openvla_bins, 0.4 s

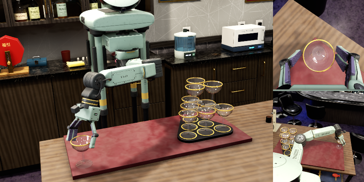R -215 200 1248, -21 98 -1, -81 -16 57, 101. Base. Camera 714, -5 -94 -33

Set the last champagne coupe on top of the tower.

128 128 128 128 128 128 165 128 128 128
